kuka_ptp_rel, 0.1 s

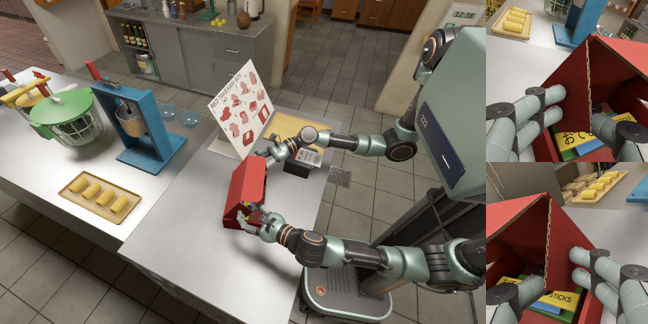R joints -8 -5 102 49 -39 48, 561 -99 125, 81 49 -32, 42 -87 -26, 2, tips 0 -8 146, 12 10 146, -12 12 147. L joints -8 -5 103 47 -39 49, 560 97 126, 81 -49 -32, -42 -87 26, 2, tips 0 9 146, 12 -9 146, -12 -11 147. Torso joints 830. Base. Camera 501 444 796, 11 -64 -76, -99 -16 -1

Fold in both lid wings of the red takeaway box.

R: PTP_REL {A1 -0.85, A2 -0.32, A3 -2.19, A4 8.52, A5 3.20, A6 -10.63}
R: GRIP(0.0)
R: SET_thumb({thumb_x 0.0, thumb_y -1.0, thumb_z 0.5})
L: PTP_REL {A1 -0.93, A2 -0.58, A3 -2.01, A4 7.89, A5 3.35, A6 -10.40}
L: GRIP(0.0)
